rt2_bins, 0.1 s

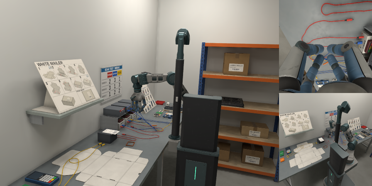R 150 501 228, 17 -3 -99, 80 59 12, 18, tips 0 -19 157, 19 0 158, 0 19 158, -18 0 157. Base. Camera -1553 -79 731, 93 32 -20, 33 -94 3

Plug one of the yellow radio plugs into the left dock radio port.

0 128 128 128 128 128 128 225 128 128 128 128 128 128 128 128 128 128 128 128 102 128 128
